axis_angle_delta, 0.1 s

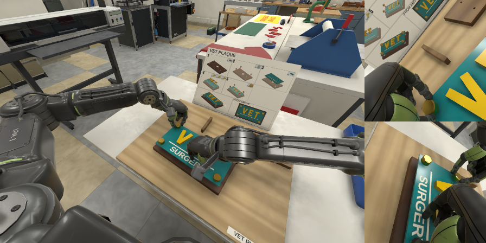R 359 95 72, 1 0 -100, 49 87 0, 19, tips 15 23 125, 15 71 125, 6 44 75, -10 40 66, -21 39 60. L 496 229 77, 0 1 -100, -87 49 0, 10, tips 11 -29 125, 21 -62 125, 7 -45 70, -10 -41 62, -22 -40 56. Base. Camera 95 33 528, 65 29 -70, 40 -92 0

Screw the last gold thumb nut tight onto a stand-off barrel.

right position: 0.0 -0.2 -1.5; rotation: -0.46 0.08 -0.89 0.2; gripper: 0.4; thumb: 0.2 0.5 0.0; index: 0.0 0.0 0.0; middle: 0.0 0.0 0.0; ring: 0.0 0.0 0.0; little: 0.0 0.0 0.0
left position: 0.1 0.1 -0.1; rotation: -0.31 0.90 -0.32 0.1; gripper: 0.0; thumb: -0.3 -1.5 -0.2; index: 0.3 1.3 -0.3; middle: 0.0 0.0 -0.1; ring: 0.0 0.0 -0.1; little: 0.0 0.0 0.0
base: 0.0 0.0 0.0
